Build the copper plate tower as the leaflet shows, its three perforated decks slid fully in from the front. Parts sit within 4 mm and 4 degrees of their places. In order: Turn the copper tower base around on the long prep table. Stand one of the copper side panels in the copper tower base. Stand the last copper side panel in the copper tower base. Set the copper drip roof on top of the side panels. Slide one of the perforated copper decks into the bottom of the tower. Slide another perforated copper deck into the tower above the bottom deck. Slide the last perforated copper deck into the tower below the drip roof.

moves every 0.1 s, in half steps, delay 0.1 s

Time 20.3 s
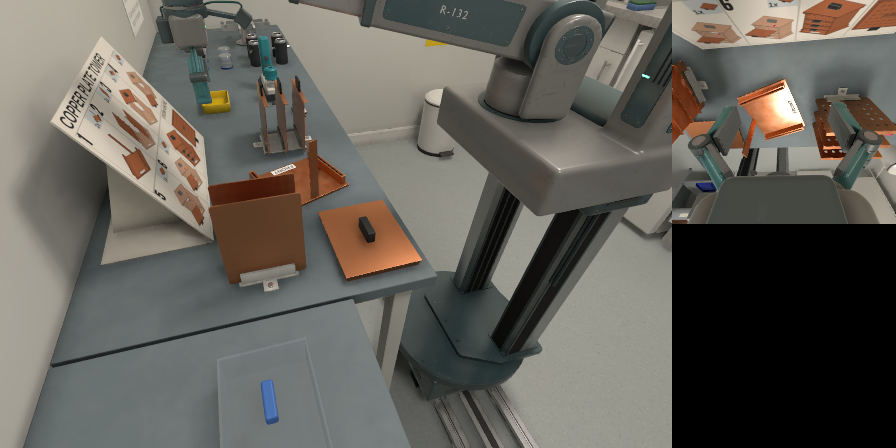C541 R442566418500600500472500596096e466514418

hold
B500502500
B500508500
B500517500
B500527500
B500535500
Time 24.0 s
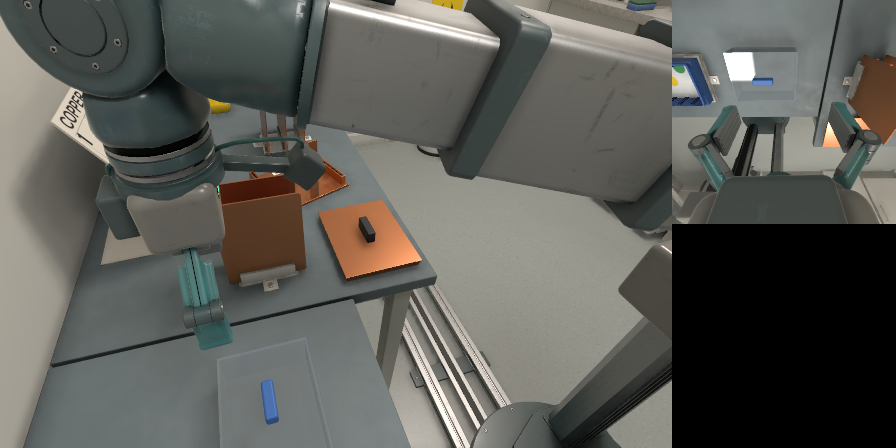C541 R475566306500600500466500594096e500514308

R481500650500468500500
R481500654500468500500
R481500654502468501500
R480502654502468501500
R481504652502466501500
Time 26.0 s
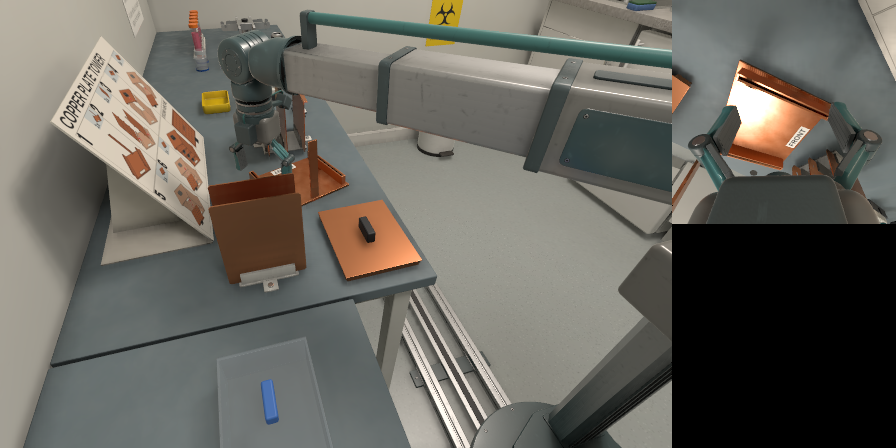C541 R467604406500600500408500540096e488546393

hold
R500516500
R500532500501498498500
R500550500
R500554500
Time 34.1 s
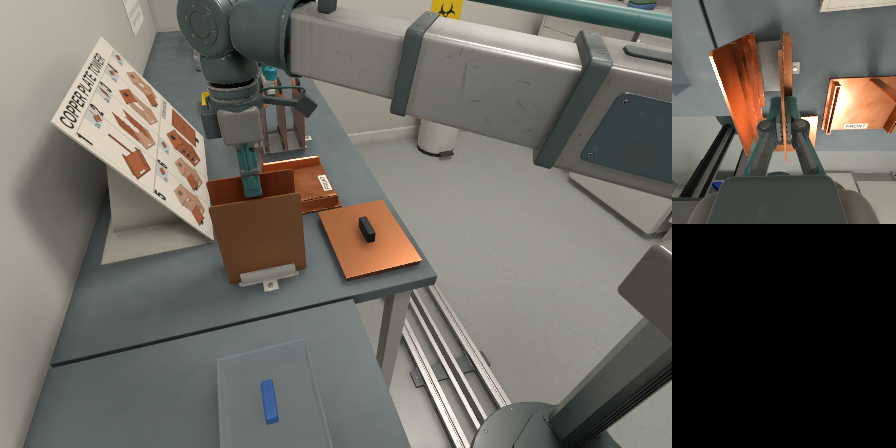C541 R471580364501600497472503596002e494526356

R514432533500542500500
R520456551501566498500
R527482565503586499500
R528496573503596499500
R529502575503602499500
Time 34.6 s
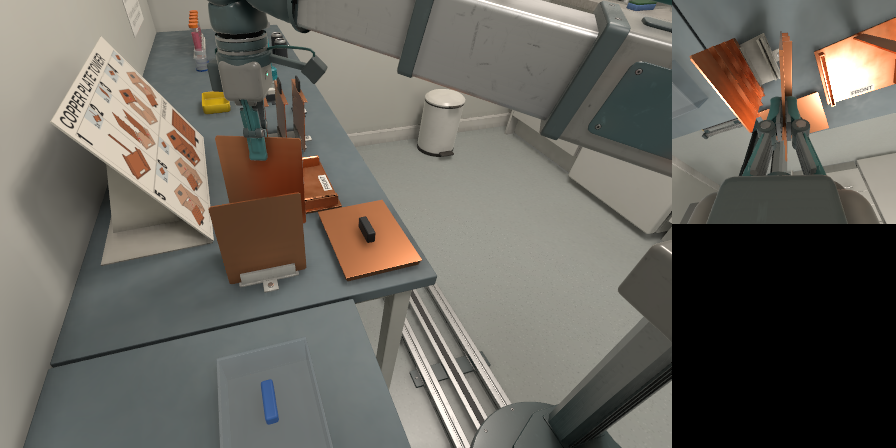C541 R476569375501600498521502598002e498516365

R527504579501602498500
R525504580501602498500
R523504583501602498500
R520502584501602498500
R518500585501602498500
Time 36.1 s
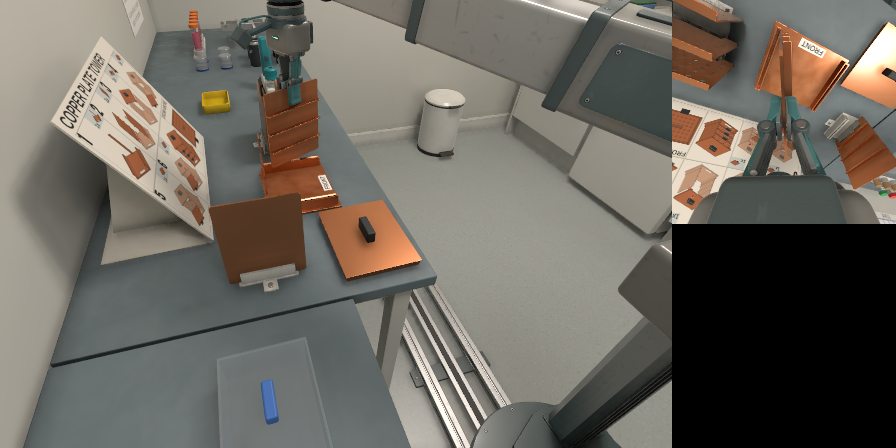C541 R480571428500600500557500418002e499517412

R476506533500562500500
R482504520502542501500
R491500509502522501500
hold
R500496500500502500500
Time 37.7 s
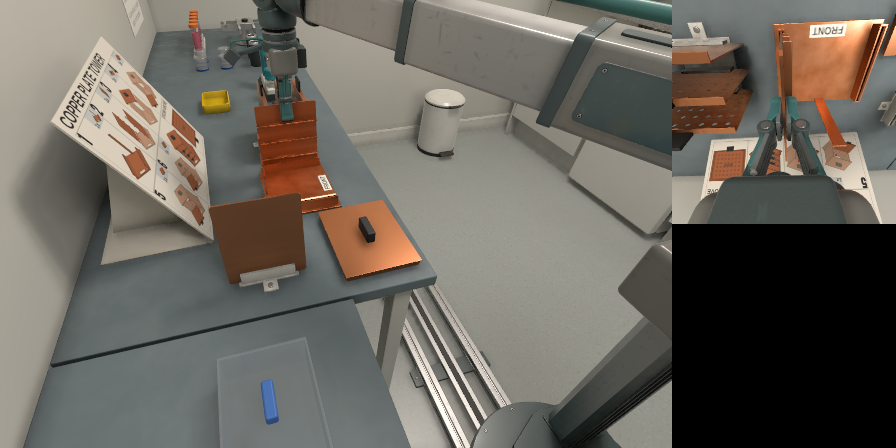C541 R477582433500600499529499404002e495527417

hold
R500504500498500499517
hold
hold
hold
hold
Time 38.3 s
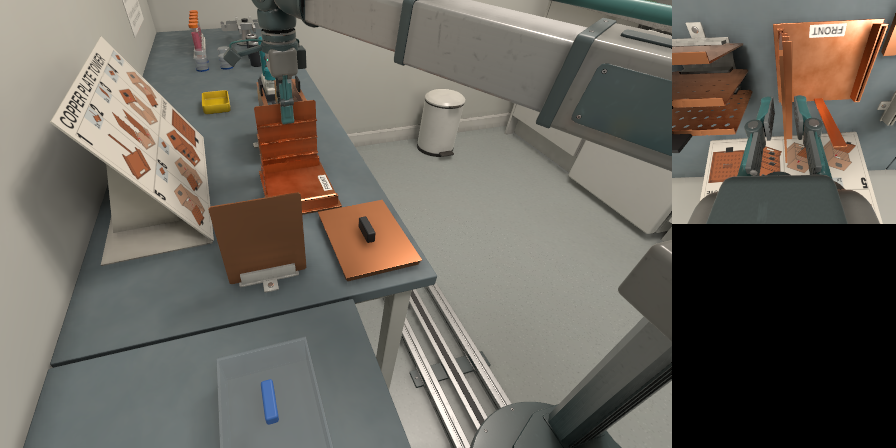C541 R477583433500600498529498404023e495528418

hold
R500490500
R500472500
R500446496
R500422491
R499416464
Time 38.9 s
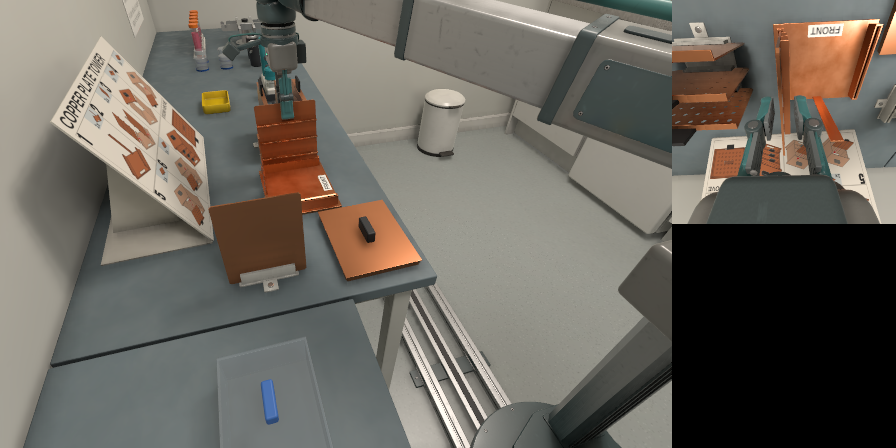C541 R477577433500600498529498404023e495521417

R499432427
R497454386
R498472362
R497482349
R497490344
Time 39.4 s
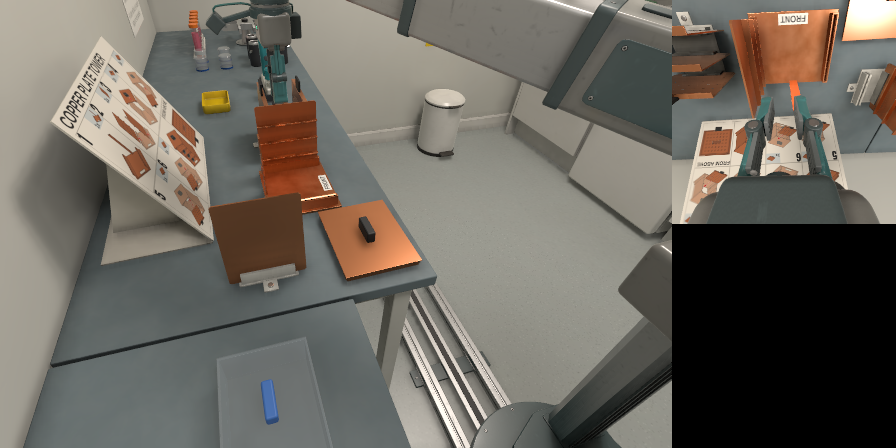C541 R476565413500600498529498404023e496512396

R497494344498502499500
R497496344
R497498344
R497502344
R497510349
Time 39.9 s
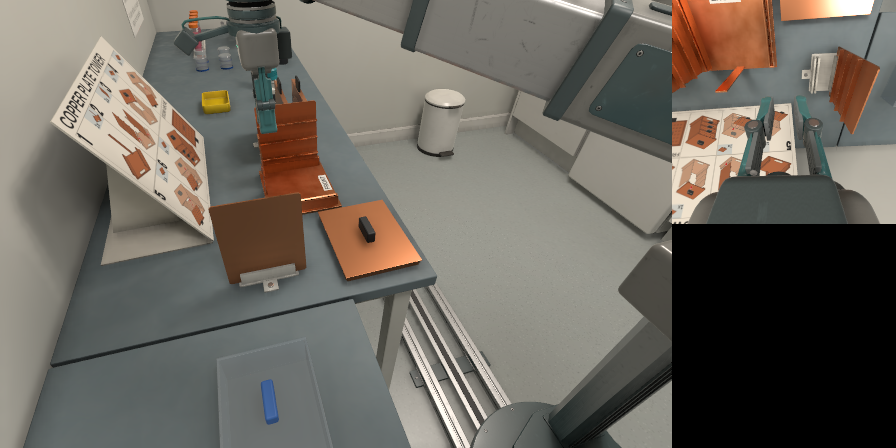C541 R476564382501600498528498404023e497511372

R497518358
R498534385
R498556422
R500570458
R499572482
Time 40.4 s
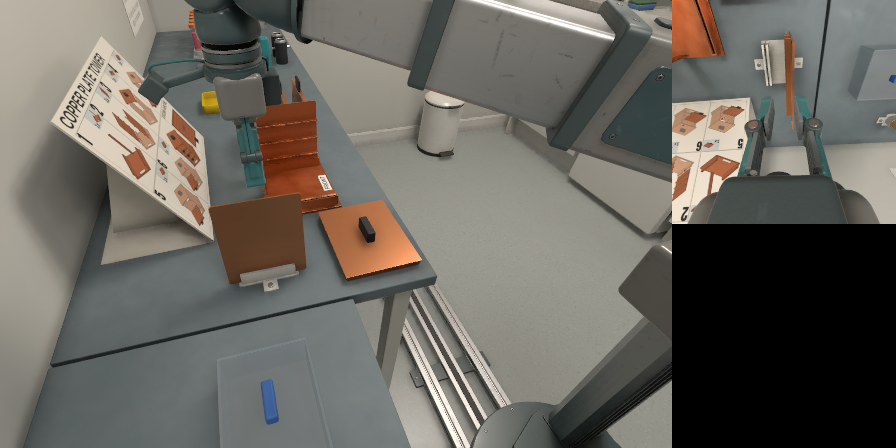C541 R475571353501600498528498404023e498519346

R501562494
R501550498
R500534500
R500518500
hold
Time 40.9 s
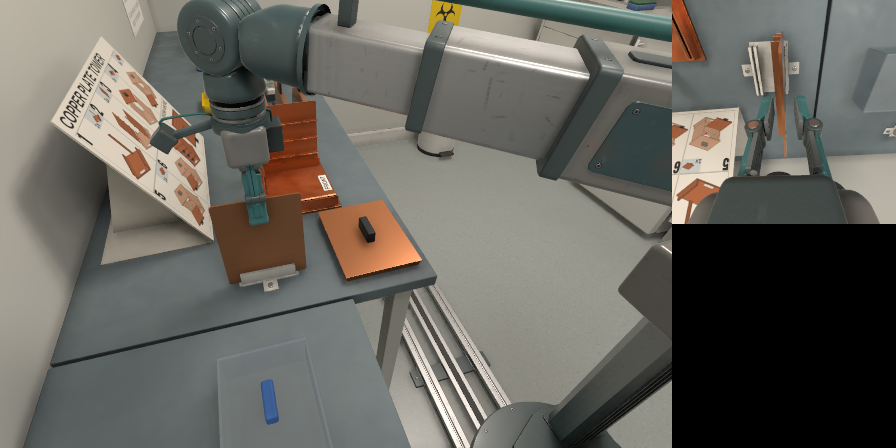C541 R475583351501600497528497404023e498528345

hold
R500500500
hold
R500500500500500500477
hold
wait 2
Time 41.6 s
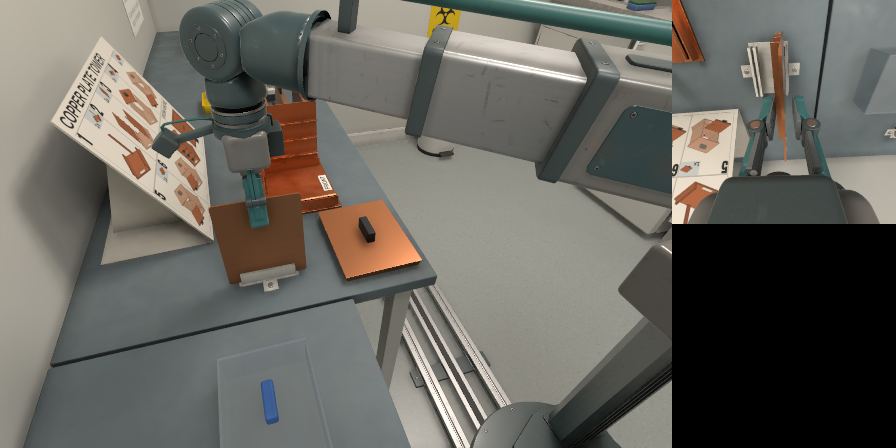C541 R475583351501600497528497404009e498528345

hold
hold
R500492500
R500478500
R501454503
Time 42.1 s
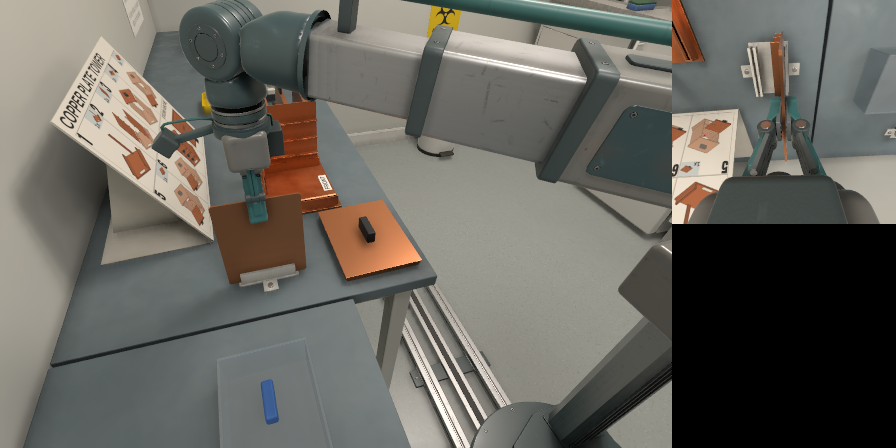C541 R475583351501600497528497404002e498527345

R501430507
R507422528
R514434555
R525456589
R534480613502500501500
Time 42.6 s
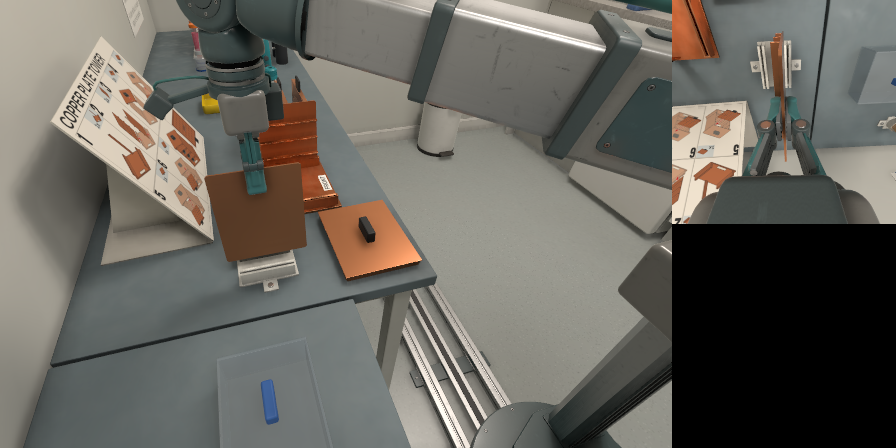C541 R476570356501600497528497404002e499518349

R538494628
R542504634504498502500
R538508628504498500500
R535514615
R527514590
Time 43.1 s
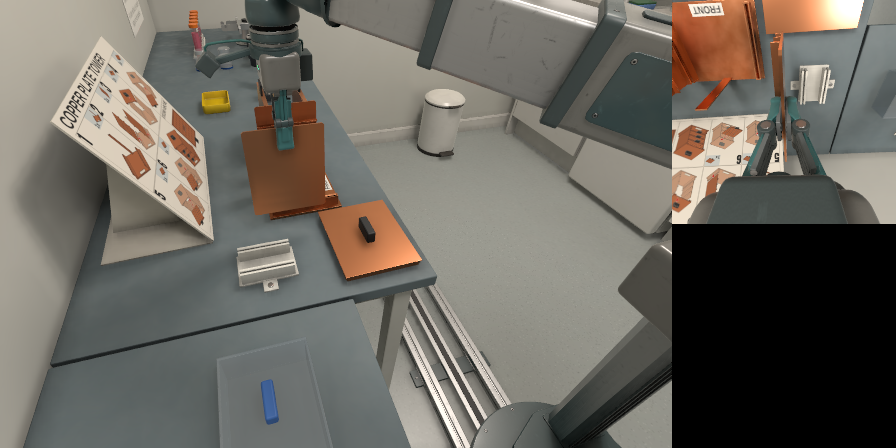C541 R484569382500600498529498404002e505516371

R518512561502500501500
R510508535
hold
hold
hold
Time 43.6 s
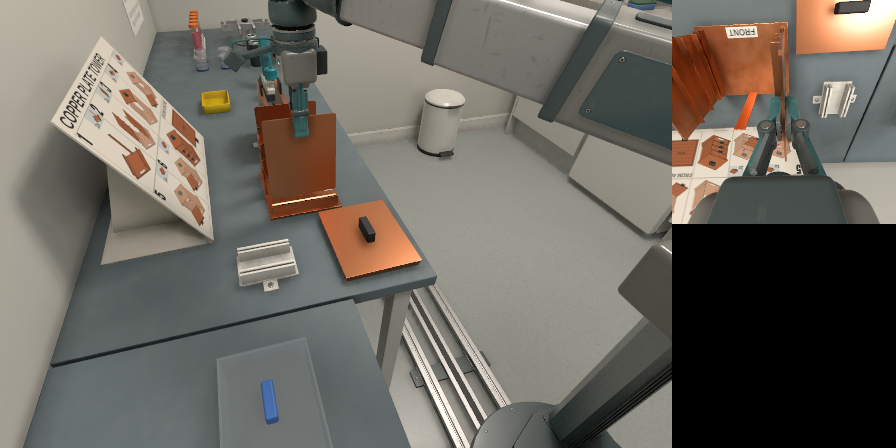C541 R488572396500600500529500404002e508519382

hold
R501510498
R501524498502500501500
R501538498
R500542500
R502538501
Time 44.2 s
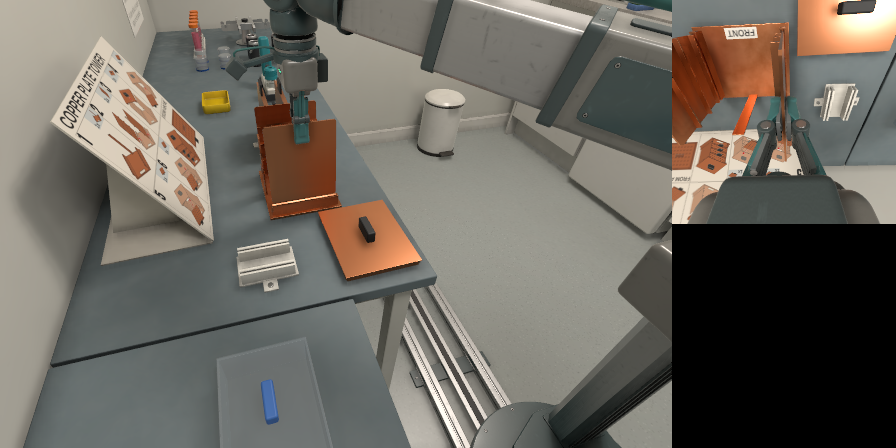C541 R488576396500600500529500404002e509522382

R502530501
R500516500
hold
R500500500
hold
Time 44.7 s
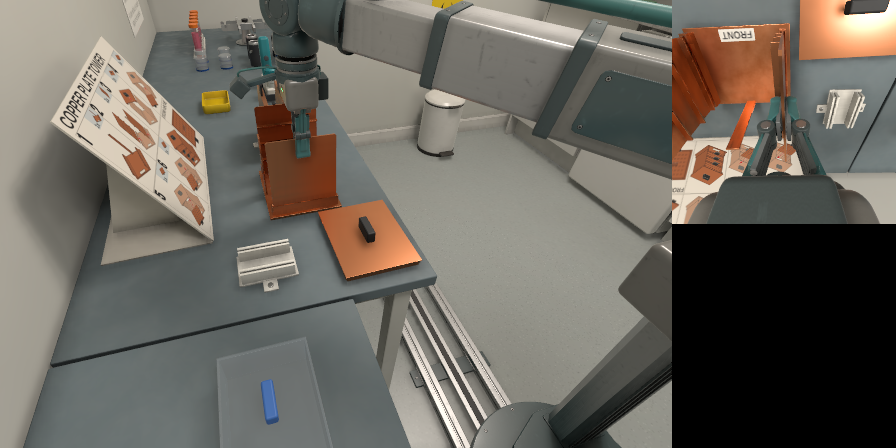C541 R488582396500600500529501404002e509528382

hold
R500502500500500500527
hold
hold
hold
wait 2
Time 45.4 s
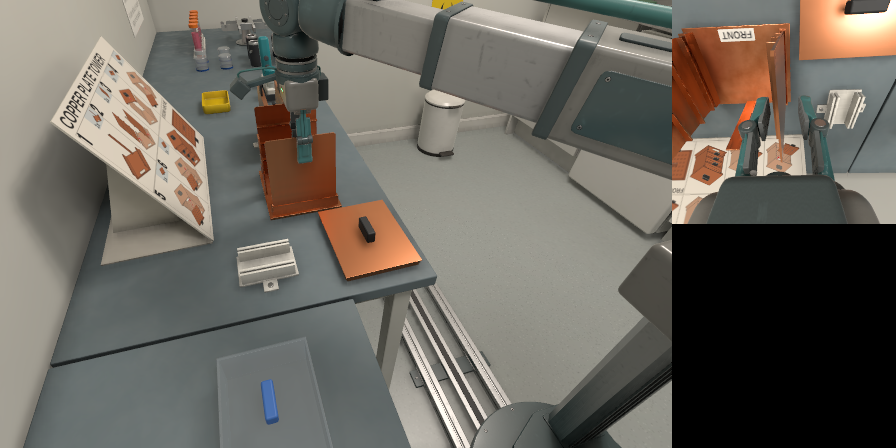C541 R488583396500600500529501404033e509528382

R500490500
R500472500
R502446496500496500500
R508424493500492500500
R520428481500474500500
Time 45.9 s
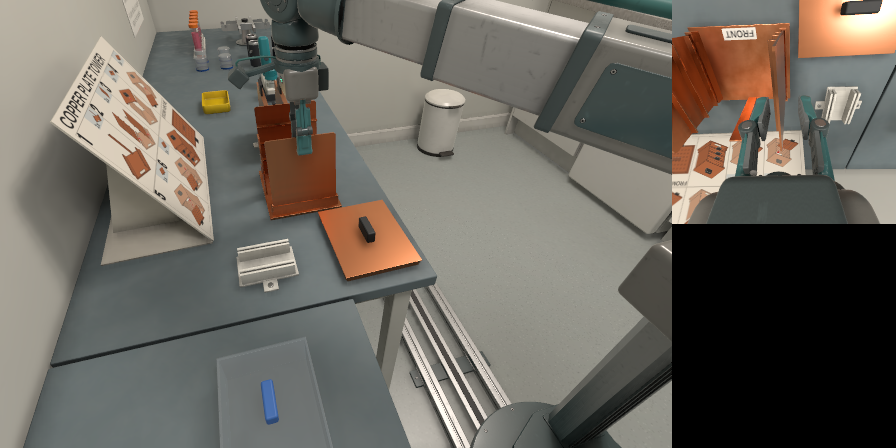C541 R488575395499600501531501405033e509521381

R538458465501450498500
R554500450501424498500
R565538444499408497500
R568564448498400499500
R567582454498396499500
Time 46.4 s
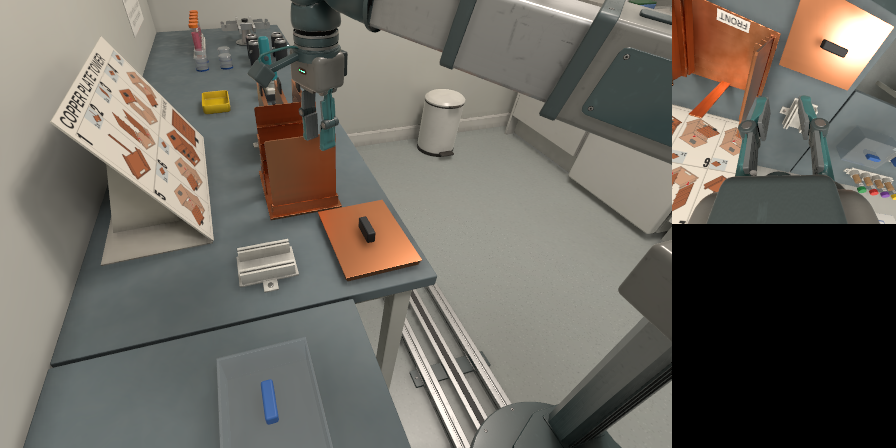C541 R499575386500600500575500434033e520522372

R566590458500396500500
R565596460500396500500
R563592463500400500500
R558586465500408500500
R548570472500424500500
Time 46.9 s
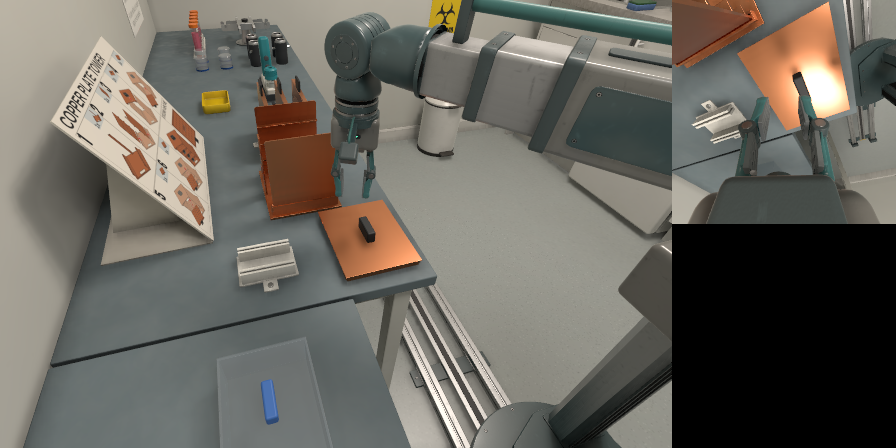C541 R512593378500600500600500498033e532535365

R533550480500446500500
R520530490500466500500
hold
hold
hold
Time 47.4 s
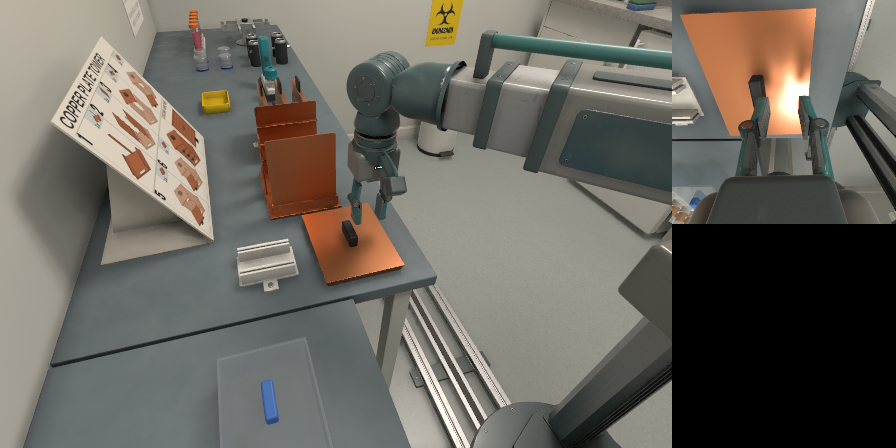C541 R518602374500600500595500531033e539544360

hold
R484504492
R466512487
R460528486
R466540489
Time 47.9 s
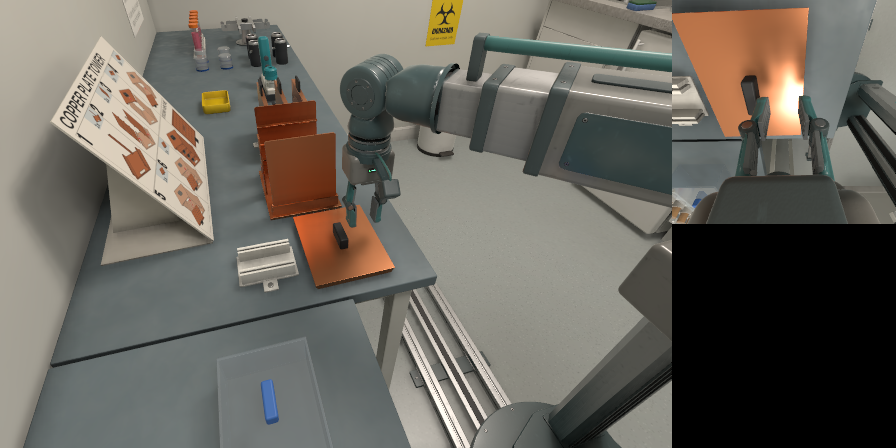C541 R514604373500600500595500530033e535546359

R481544493
R491540496
R500540500
hold
hold
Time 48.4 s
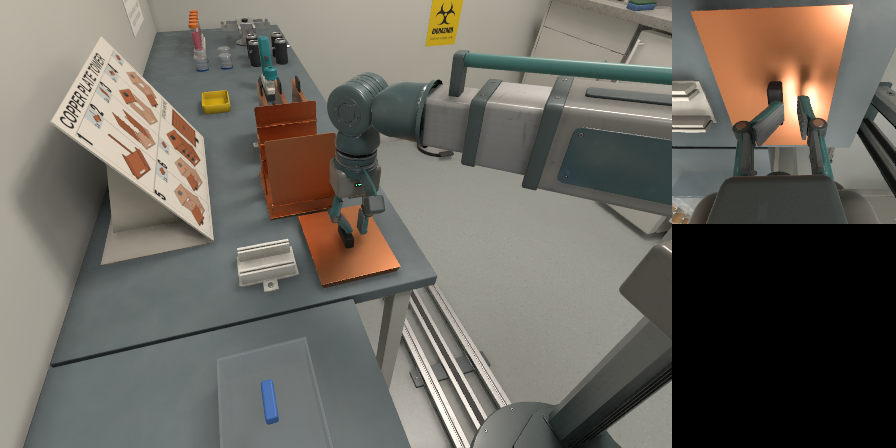C541 R511610372499600500595501530027e533551359

hold
R500502500501500498507
R503502499501500498490
hold
hold
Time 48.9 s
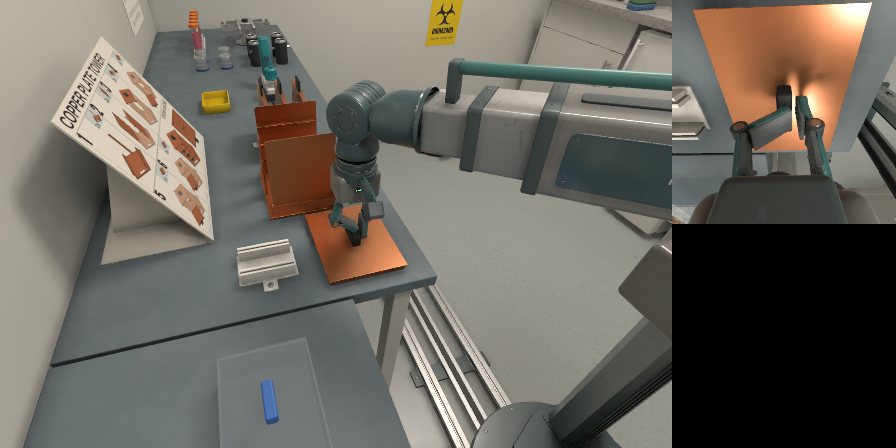C541 R511611372500600500595500530024e532551359

R502502501500500500466
hold
R502502501
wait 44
R502500501
R502484501
R502462501
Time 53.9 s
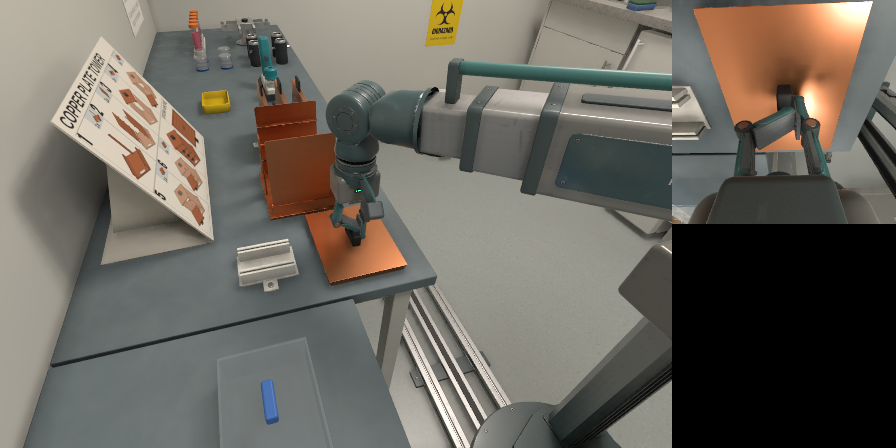C541 R511611372500600500595500530019e533551359

R496424498
R490392498
R484368497
R478358499498502499500
R473356505
